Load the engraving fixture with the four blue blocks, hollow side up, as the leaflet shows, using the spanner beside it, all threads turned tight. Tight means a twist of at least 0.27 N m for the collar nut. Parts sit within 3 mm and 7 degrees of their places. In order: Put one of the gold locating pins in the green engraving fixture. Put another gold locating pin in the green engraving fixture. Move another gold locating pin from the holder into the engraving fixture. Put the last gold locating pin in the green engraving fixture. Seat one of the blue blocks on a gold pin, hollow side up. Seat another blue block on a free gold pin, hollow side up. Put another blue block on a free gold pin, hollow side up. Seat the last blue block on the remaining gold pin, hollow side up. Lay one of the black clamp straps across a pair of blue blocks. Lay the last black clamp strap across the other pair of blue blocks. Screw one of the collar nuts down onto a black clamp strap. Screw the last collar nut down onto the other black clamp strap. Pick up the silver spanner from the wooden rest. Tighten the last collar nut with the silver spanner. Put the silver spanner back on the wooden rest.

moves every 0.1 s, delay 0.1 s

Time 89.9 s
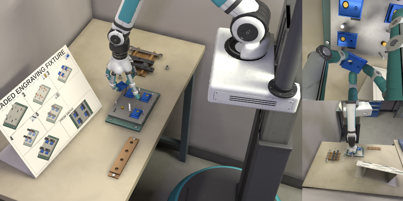C545 R477820597500600500410500457038t500473646i601467639m517524646r485521646l405469643e520666586

R502503451499474500500
R502512467499483500500
R501517484499491500500
R500516495
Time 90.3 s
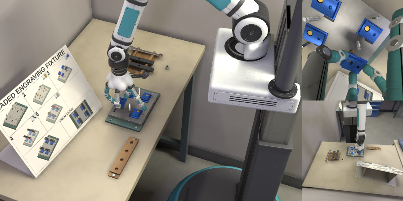C545 R477824578500600500429500430038t500473646i601467639m517524646r485521646l405469643e517666574

R501510500
Rm496496498r503499499
R502500501
R501499501
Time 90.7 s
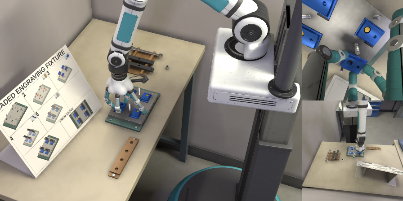C545 R477827577500600499430499429038t500473646i601467639m517524646r486521646l405469643e514670573

hold
hold
hold
R501500503
hold
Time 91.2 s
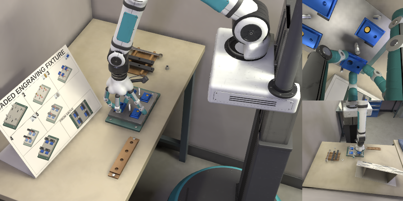C545 R477827577500600499430499429038t500473646i601467639m517524646r486521646l405469643e514670573

hold
hold
R502499501500501501500
R503501501501504501500
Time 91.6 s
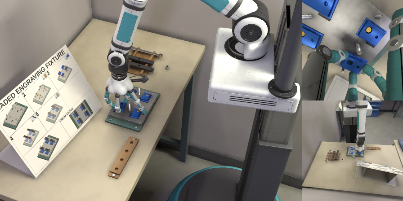C545 R477828578500600499430499429038t500473646i601467639m517524646r486521646l405469643e514670574

R502503501501505501500
R501504501
R501504501
R501504501
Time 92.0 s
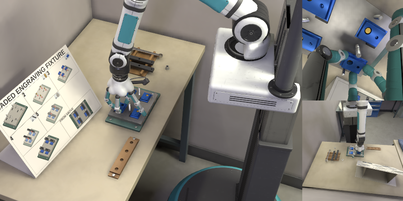C545 R477829578499600500426499432038t500473646i601467639m517524646r486521646l405469643e514671574

R501503501
hold
hold
hold
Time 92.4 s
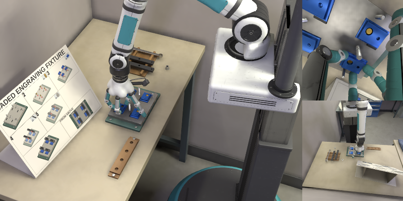C545 R477831578499600500427499432038t500473646i601467639m517524646r486521646l405469643e513672574

Rt500502499i501500500m498498499r501499499
Rt500499500m500499500r500499500
Rm500501500r500501500
Rt500499500m501501500r500501500
R501498500t500499500i499500501m501501500r499502500
Rt500497500i501499499m502502500r497503500l497499498
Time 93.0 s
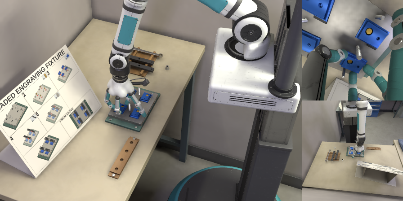C545 R477831578499600500427499432040t500472646i601467639m517524646r485522646l405469643e513672574

R502497501t500494500i506498495m503505500r495506500l490496493
R502496501i508497493m503504500l488496492
R501495501i509497492m501502500l488496491
R501494501i507498494r498502501l491497492
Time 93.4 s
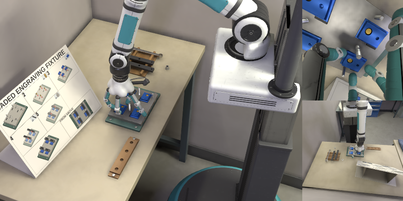C545 R477830578499600500427499432050t500467646i602467638m520528646r481526646l398467638e513671574

R501490501t500499501l494498494
R501487501i504499497
R501489500l497499498
R501493500
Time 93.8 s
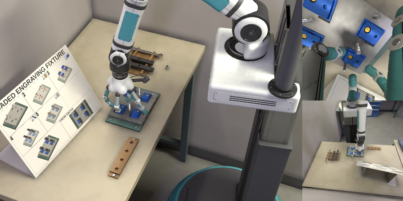C545 R477826578498600500427499432054t500465647i606466636m520528646r480528647l389464630e515668574

R501496501i504499496
Ri504499496
hold
hold
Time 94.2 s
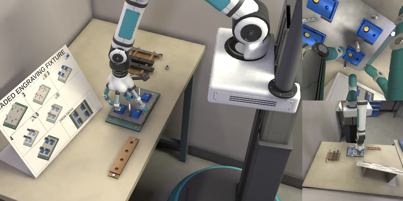C545 R477824578499600500427499432054t500465647i608465633m520528646r479529647l387463629e516667574

R501497500t500505500i505498496m499498501r502496500
R501495502t500506500m498497501r503495500
R503494509500499500500t500506500r503495500
R505494520500497500500t500505500m497495500r504495500
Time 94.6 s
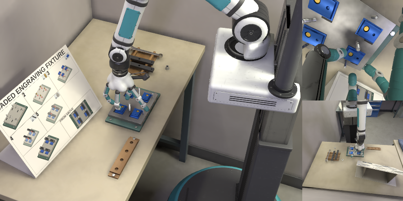C545 R477823579499600500427499432047t500470647i611464630m519527647r481525647l387463629e517666574

R509496539500494500500m497495500
R512499555500491500500t500506498i499500501m497496498r503496498
R514501561500490500500t500501500i501500500m498498500r501499500
R513501562500490500500m499499500
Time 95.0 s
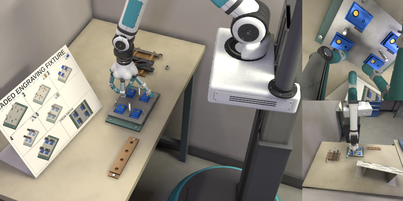C545 R481822597499600500434499425035t500475646i612463629m516522646r485521646l387463629e520665583

R513501561501490500500
R514501561501491500500t500499500
R514501561501491499500
R514501561501490499500
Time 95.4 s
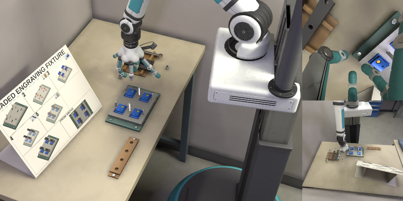C545 R487823623499600500445499416036t500474647i612464630m515521647r485521647l387463629e524668600

R513501561500490500500
R513501559500490500500
R512503553501491500500
R510506542501493500500
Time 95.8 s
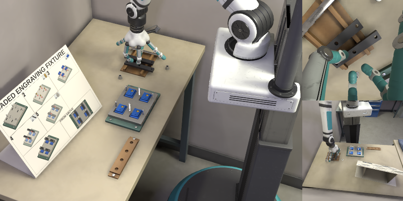C545 R492824650499600499459499409036t500474647i612464630m515521647r485521647l387463629e531672614

R506508524501496500500
R502508508
R500505499
R500501498
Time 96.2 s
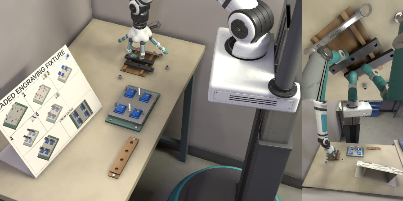C545 R494827659499600499463499407036t500474647i612464630m515521647r485521647l387463629e533678621

hold
hold
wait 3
R501499498
hold
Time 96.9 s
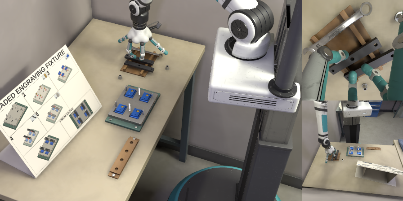C545 R494828658499600500463500407036t500474647i612464630m515521647r485521647l387463629e532678620

hold
hold
R500503500
R499508501500501499500
R500511501
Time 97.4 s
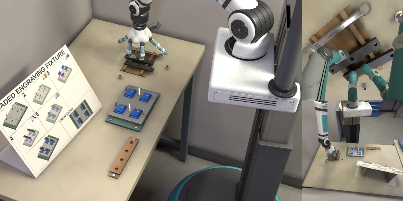C545 R494828658499600500463500407036t500474647i612464630m515521647r485521647l387463629e532679621

R501510500
R501507501
R501505501
R502503501
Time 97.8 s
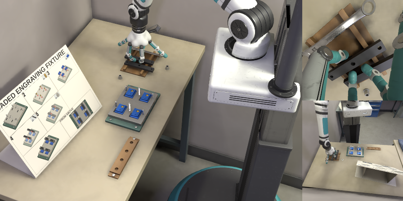C545 R494833659500600500462500407036t500474647i612464630m515521647r485521647l387463629e531682622

R502502502
hold
Rr500500499
hold
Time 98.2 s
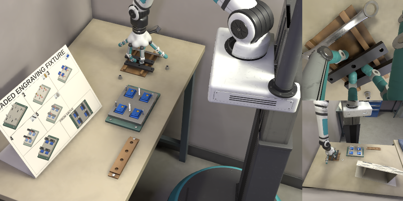C545 R494834660500600500462500407036t500474647i612464630m515521647r485521647l387463629e531684623

hold
Rt500504500m498497500r502497500
Rt500505500m497496500
Rt500505500m497496500r502496500
Rt500505500m497495500r503496500
Rt500505500m497495500r503496500
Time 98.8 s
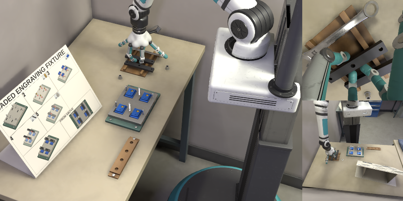C545 R494834660500600500462500407029t500478647i612464630m513519647r486519647l387463629e531684623

Rt500505500m496495500r503496500
Rt500501499m499498499r501499499
Rt500505497i500499500m497495497r502496498l501500501
Rt500509495i497501503m495492495r504493496l504501504
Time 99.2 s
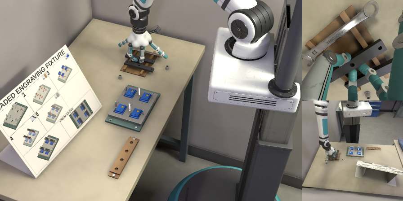C545 R494834660500600500462500407023t500481647i612464630m511516648r488517647l387463629e531684623

Rt500512493i494502505m494491494r505492495l507502506
Rt500511494i493503506l507502506
Rt500512494i493502505m495491495r505492496l506502505
Ri494502505r504492496l506502505
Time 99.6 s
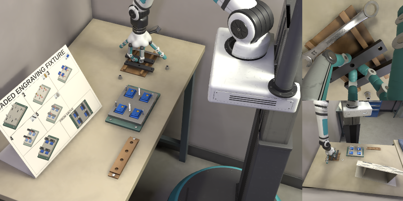C545 R494834660500600500462500407021t500482646i606466635m510515647r489516646l394465635e531684623

Ri494502504l506502505
Rt500511494i494502504
R501497499
R501493499i495501503m496490495
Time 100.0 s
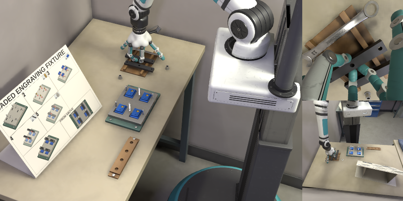C545 R494834660500600500462500407021t500482646i599468640m510515647r489516646l400467640e531684623

R500488495i495501503
R499483486
R498480471
R496481453
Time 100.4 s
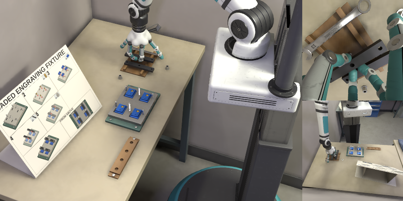C545 R494829656500600500462500407021t500482646i594469643m510515647r489516646l400467640e531680620

R495484441
R494485438
R494485439
R494485440i499501500m497490495r503491496
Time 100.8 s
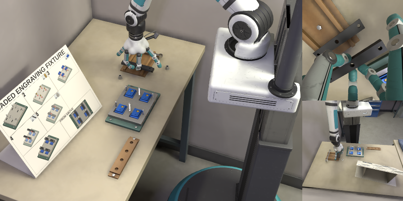C545 R491823634500600501462501407021t500482646i594469643m510515647r489516646l400467640e528669608

R495485439
R495485439
R494485440i497501501
R494485440
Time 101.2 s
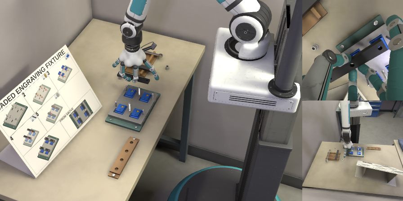C545 R488817608500600501462501407021t500482646i592470644m511515647r489515646l400467640e526661591

R495486441
R495488444
R496498457
R498513478
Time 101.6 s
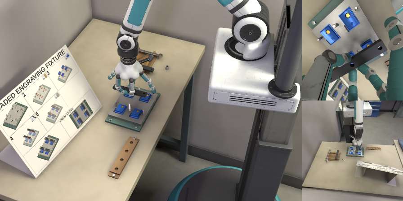C545 R485812580500600501463501407021t500482646i590471645m511515647r489515646l400467640e526656575

R499521494
R500519501m497490495r502491496
R501512501
hold
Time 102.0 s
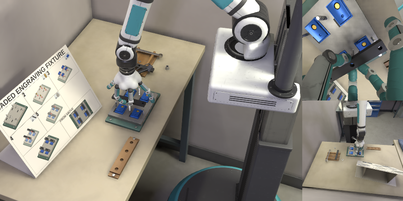C545 R485820576501600500462500407021t500482647i590471645m511515647r489515646l400467640e521661572

hold
hold
hold
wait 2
R501499502
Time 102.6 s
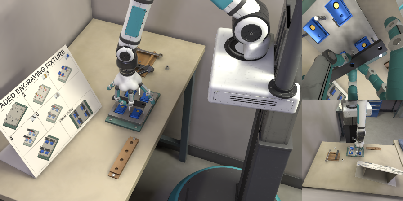C545 R485821576500600500462500407021t500482647i590471645m511515647r489515646l400467640e520662572

R502499503
hold
Rm498489495r501491496
hold
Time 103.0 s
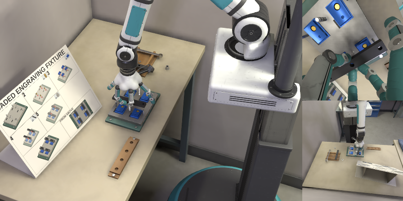C545 R485821577500600500462500407021t500482647i590471645m511515647r489515646l400467640e520662573

hold
R501500499500501500500
R501501499499501501500
R501502499
R502503501
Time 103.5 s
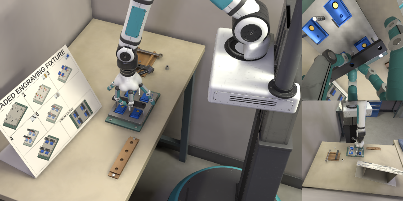C545 R485821576500600500462500408021t500482647i590471645m511514647r489515646l400467640e520663573

R501504501
R501504501
R501503500
R501503500
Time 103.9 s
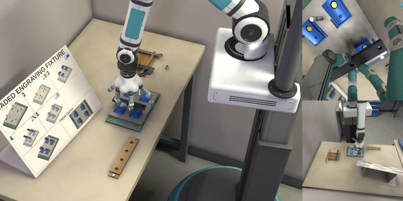C545 R485824576500600499462499408021t500482647i590471645m511514647r489515646l400467640e518664573

R501504501
R502504501
R502504501
R501503500t500513494m499490496
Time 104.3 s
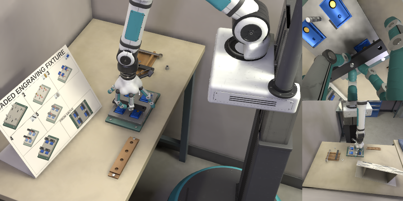C545 R485826576500600499462499408021t500482647i590471645m511514647r489515646l400467640e517666573

R501503500
R501504501
R501504501
R500503501
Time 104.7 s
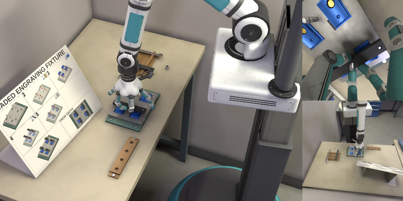C545 R485828576500600499462499408021t500481647i590471645m511514647r489515646l400467640e516668573

hold
hold
hold
Rt500511494m498492496r501493497
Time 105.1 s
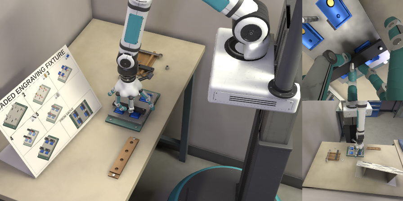C545 R485829576500600499462499408021t500481647i590471645m511514647r489515646l400467640e515669573

Rt500505498m499496499r500497499
Rt500499500m501500500r500501500
Rm501500500
R501498500t500499500m501501500r499500500
Rr499500500
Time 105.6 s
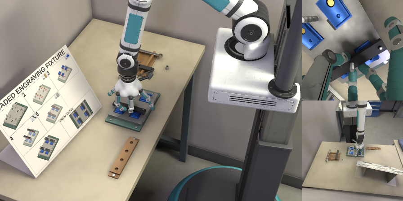C545 R485829576500600499462499408024t500480648i590471645m512515647r489516646l400467640e515669573

R502497501t500498499m502502499r498502499
R502495501t500494499i505498497m503505500r496505500l497499498
R501491501i512496493r496505500l493498495
R501486501i513496492m502504500
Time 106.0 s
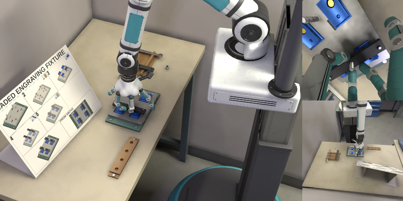C545 R485828576500600499462499408026t500478647i590471645m513517647r488517646l400467640e516668573

R501478503t500499500i516495489r499501501l495499496
R502473508i512496491l496499497
R504481525i509497493l496499497
R506494543500501500500
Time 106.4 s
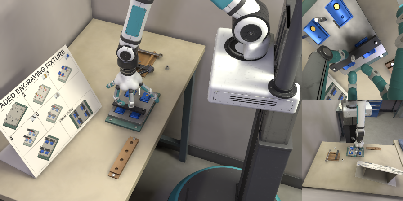C545 R485819578499600499462499408037t500473647i607465634m515521647r484521647l395466636e521661574

R507502555i503499498l496499496
R507505558l495498496
R508506558
R508505558l497499497
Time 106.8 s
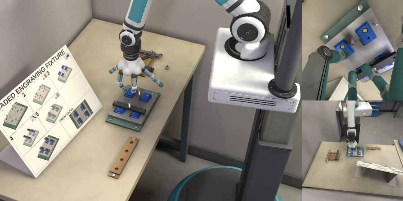C545 R487819599499600499461499408036t500473647i613463629m515521647r484521647l390464632e524662587

R508505558
R507505558
R507506557501500499500l497499497
R507506556
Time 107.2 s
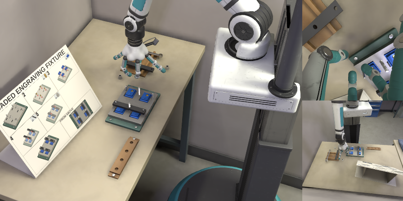C545 R491822624499600499461499408036t500473647i613464629m515521647r484521647l390464632e527666602

R507507548
R505509537
R503509520
R501509506
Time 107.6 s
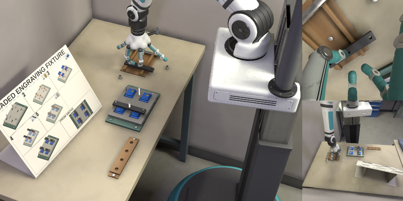C545 R493825645500600499461499408036t500473647i613464629m515521647r484521647l389464631e530673614

hold
hold
R501499499
hold
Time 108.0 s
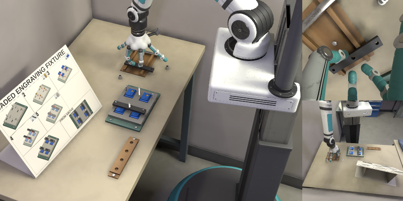C545 R493828647500600499461500408036t500473647i613464629m515521647r484521647l389464630e530675615

R501499499
hold
hold
R501499498
hold
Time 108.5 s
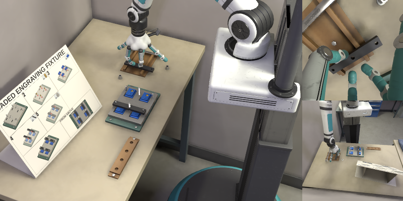C545 R493828646500600500461500408036t500473647i613464629m515521647r484521647l389464630e530675615

hold
hold
R500502500
R499506501501501501500
R500509501
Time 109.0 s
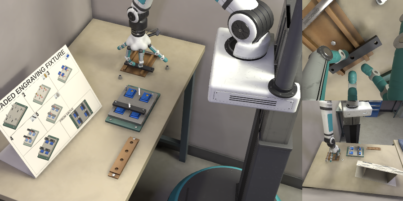C545 R493828646500600500461500408036t500473647i613464629m515521647r484521647l389464630e529675615

R501510500
R501510500
R501508500
R501504499
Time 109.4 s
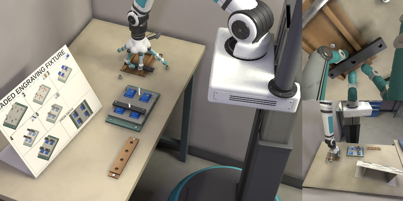C545 R493832646500600500460500408036t500473647i613464629m515521647r484521647l389464630e528679616

hold
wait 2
Rt500504500m498497500r503497500l499500499
Rt500506500m497496500r504495500
Rt500506500m497496500
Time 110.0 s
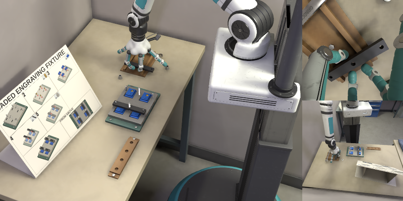C545 R493834646500600500460500408035t500474647i613464629m515521647r485520647l389464631e527680617

Rt500506500m497495500r504495500l498499498
R501500500t500506500m497495500r504495500
Rt500502500m497495500r501499499
Rt500503498m499498499r502496498
